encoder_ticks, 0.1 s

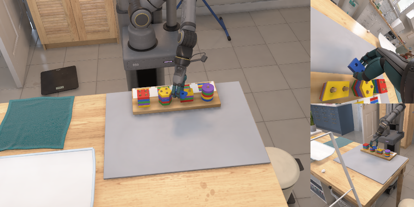R joints -95 47 -78 120 28 29 40, 458 129 871, 1 0 -100, 85 -52 0, 29, tips 13 17 104, 18 59 105, 3 59 106. Torso joints 492. Base. Camera 1455 -11 1813, -71 3 -70, 9 99 -5
968,2581,1160,3410,2369,2379,2502,29,13,17,104,18,59,105,3,59,106,492,0,0,2048

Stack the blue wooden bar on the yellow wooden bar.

890,2488,1124,3472,2330,2312,2412,15,14,31,101,17,51,103,3,54,104,492,0,0,2048
